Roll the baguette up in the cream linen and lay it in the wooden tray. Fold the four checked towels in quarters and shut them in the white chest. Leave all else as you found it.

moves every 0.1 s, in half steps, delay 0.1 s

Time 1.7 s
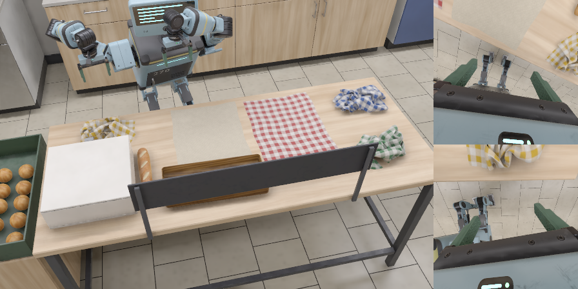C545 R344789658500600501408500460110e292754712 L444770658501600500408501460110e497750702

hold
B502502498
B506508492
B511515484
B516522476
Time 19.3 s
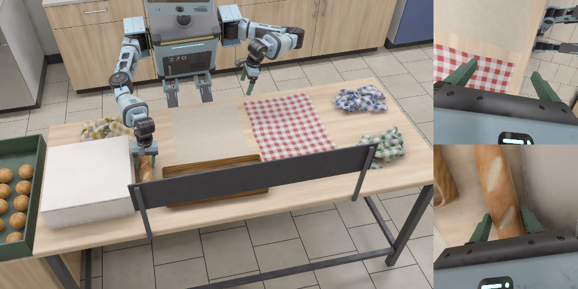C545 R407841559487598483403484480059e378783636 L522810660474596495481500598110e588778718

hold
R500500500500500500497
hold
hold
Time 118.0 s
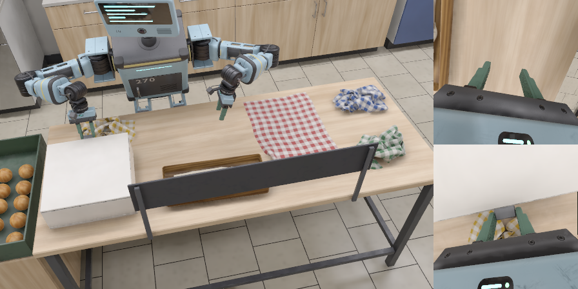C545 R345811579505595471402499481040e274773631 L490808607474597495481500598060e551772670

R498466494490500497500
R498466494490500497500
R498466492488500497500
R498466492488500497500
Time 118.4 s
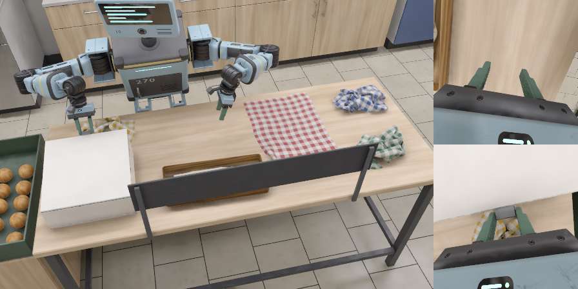C545 R345804578506594465402499481040e274771632 L490808607474597495481500598060e551772670

R498466492490500497500
R498468492490500497500
R498478492
hold
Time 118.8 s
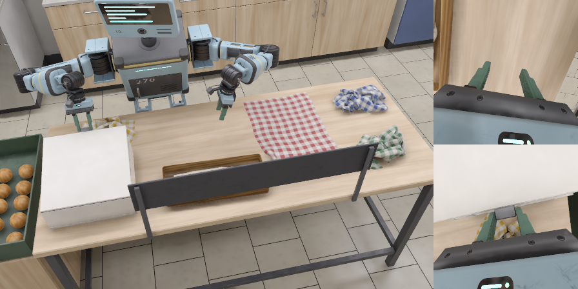C545 R345798577507591460402499481040e274770632 L490808607474597495481500598060e551772670

hold
R498496496
R498492494496500498500
R501470488490500497500
R503446482482500495500
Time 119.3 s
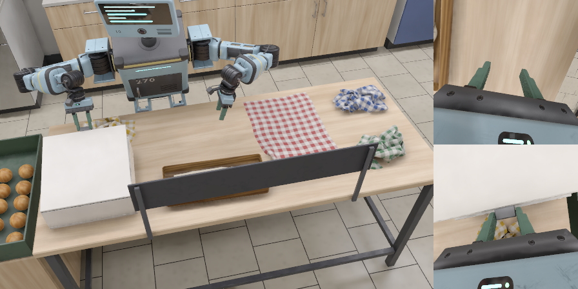C545 R345797577508591459402500481040e274770632 L490808607474597495481500598060e551772670

R505434476478500495500
R505436474480500495500
R506436470480500495500
R506436468478500495500
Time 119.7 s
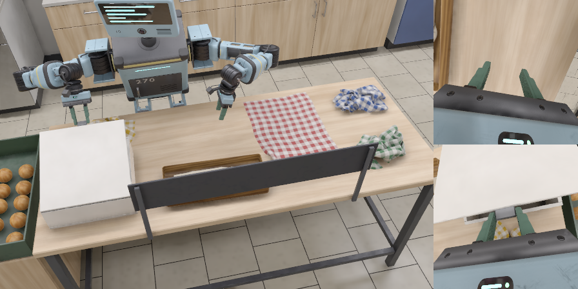C545 R346787574509586450402500481040e275768631 L490808607474597495481500598060e551772670

R506436464478500495500e506484492
R506440464480500495500e506480494
R508442460480500495500e509486488
R508442458482500495500
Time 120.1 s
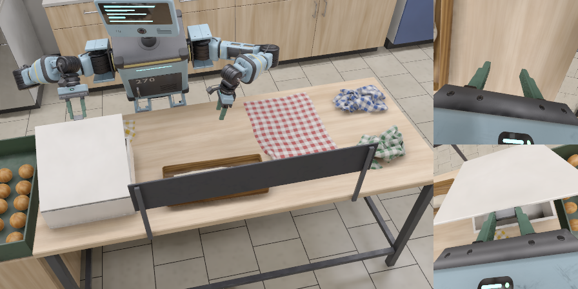C545 R347773569511579439402500481040e276764628 L490808607474597495481500598060e551772670

R508444456482500495500
R508448454482500495500
R509448452482500495500
R509450450484500495500
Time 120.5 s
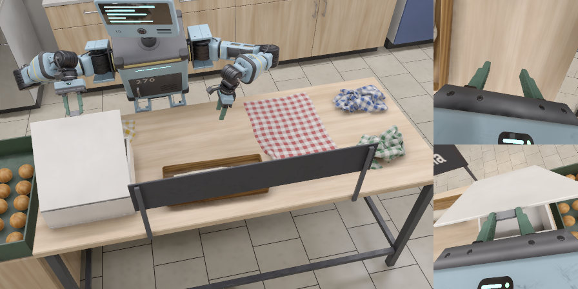C545 R349760560513570430402499481040e279762624 L490808608474597495481500598060e551772670

R509452448484500495500
R509454446484500495500
R509456444482498495500
R509458442482498495500
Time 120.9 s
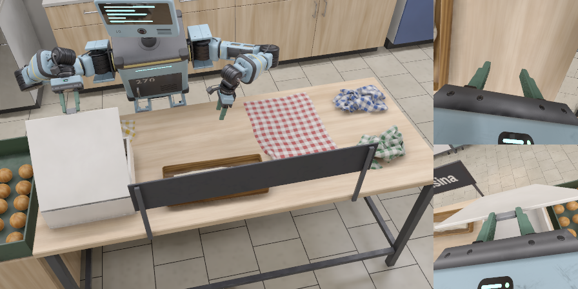C545 R351750551514562423402500481040e284759619 L490808608474597495481500598060e551772670

R509460440484498495500e519486483
R509466444486500495500
R506480460490500497500
R501496480494498498500
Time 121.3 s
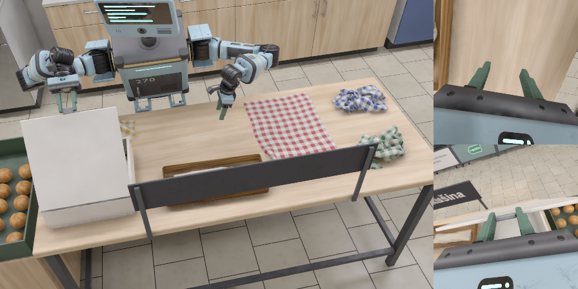C545 R353741542516554418402500481040e288756615 L490808608474597495481500598060e551772670

hold
hold
R504490470494500498500
R507476448488500497500
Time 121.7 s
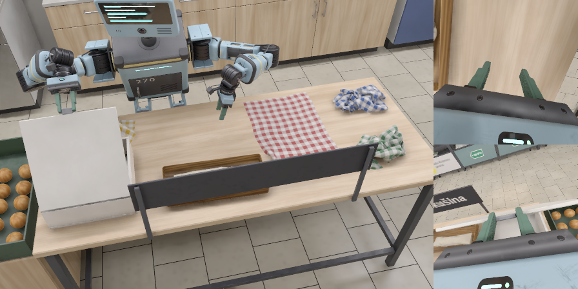C545 R353740539516551416402500481040e288757615 L490808608474597495481500598060e551772670

R509472438486498497500
R509476436486500495500
R510478434486500495500
R510480434486498497500
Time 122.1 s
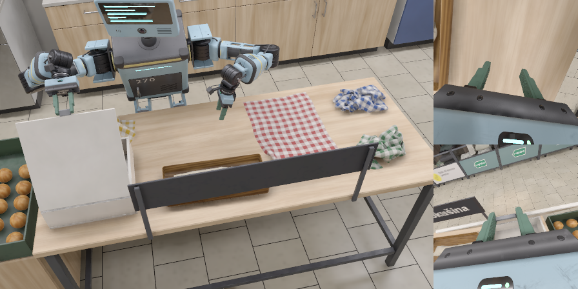C545 R355733529517544412402500481040e293756611 L490808608474597495481500598060e551772670

R510482434486498497500e523496483
R508486434486500497500
R508488432486500497500
R508490430486500497500
